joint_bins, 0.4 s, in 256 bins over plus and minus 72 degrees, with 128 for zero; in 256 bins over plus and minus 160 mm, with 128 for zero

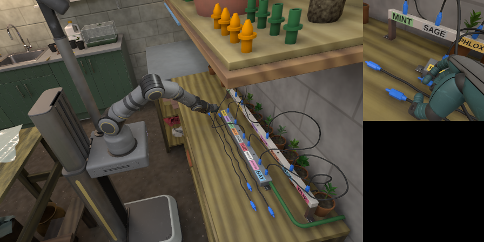R joints 17 49 37 101 2 -5 5, 565 207 44, -1 52 -85, 100 3 1, 10, tips 14 23 90, 15 56 92, 5 36 62. Torso joints 574. Base. Camera 316 -849 814, 5 80 -60, 98 -16 -13

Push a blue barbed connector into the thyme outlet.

123 129 125 126 130 126 129 33 128 128 128 128 128 128 128 128 128 128 128 128 128
